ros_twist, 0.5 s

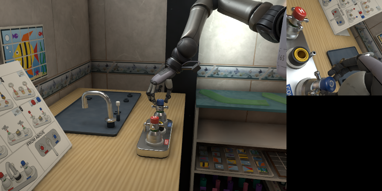R 457 -165 109, -1 0 -100, 99 15 -1, 29, tips 13 20 104, 20 61 105, 5 61 105, -8 34 55. Base. Camera 627 705 396, -12 -95 -29, -99 12 1

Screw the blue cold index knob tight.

twist: {linear: {x: 0.000, y: 0.000, z: 0.000}, angular: {x: 0.00, y: 0.00, z: 0.02}}
gripper: {position: 0.032}
thumb: {thumb_x: 0.000, thumb_y: -0.010, thumb_z: 0.004}
index: {index_x: 0.001, index_y: 0.003, index_z: 0.002}
middle: {middle_x: 0.000, middle_y: 0.000, middle_z: 0.002}
ring: {ring_x: 0.000, ring_y: 0.000, ring_z: 0.000}
cmd_vel: {linear: {x: 0.000, y: 0.000}, angular: {z: 0.000}}
